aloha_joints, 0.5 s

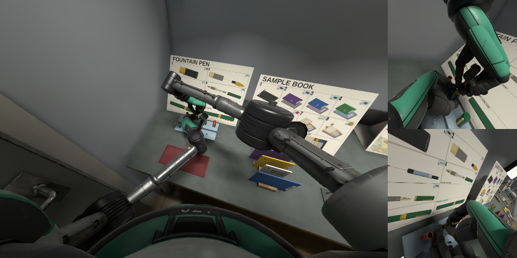R joints 70 -8 -77 46 31 -105 117, 557 -2 105, -2 -1 -100, 37 -93 0, 0, tips 15 39 124, 24 56 126, 6 51 124, -10 43 56, -22 42 51. L joints 17 4 -47 84 -50 -63 147, 554 -1 60, 77 -39 -50, -46 -89 0, 9, tips 15 -34 124, 24 -58 125, 6 -58 125, -10 -42 56, -22 -42 51. Torso joints 324. Base. Head 1 50. Camera 99 1 572, 60 1 -80, 2 -100 0
[0.303, 0.068, -0.824, 1.464, -0.871, -1.101, 2.562, 0.10, 0.015, -0.034, 0.124, 0.024, -0.058, 0.125, 0.006, -0.058, 0.125, -0.010, -0.042, 0.056, -0.022, -0.042, 0.051, 1.219, -0.143, -1.340, 0.799, 0.536, -1.832, 2.050, 0.00, 0.015, 0.039, 0.124, 0.024, 0.056, 0.126, 0.006, 0.051, 0.124, -0.010, 0.043, 0.056, -0.022, 0.042, 0.051, 0.324, 0.000, 0.000, 0.000, 0.018, 0.874]

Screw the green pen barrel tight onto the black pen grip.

[0.303, 0.067, -0.824, 1.462, -0.872, -1.101, 2.564, 0.12, 0.015, -0.032, 0.124, 0.024, -0.059, 0.125, 0.006, -0.059, 0.125, -0.010, -0.042, 0.056, -0.022, -0.042, 0.051, 1.229, -0.043, -1.405, 0.971, 0.571, -1.790, 1.966, 0.00, 0.018, 0.053, 0.118, 0.021, 0.042, 0.121, 0.006, 0.051, 0.124, -0.010, 0.043, 0.056, -0.022, 0.042, 0.051, 0.324, 0.000, 0.000, 0.000, 0.017, 0.874]
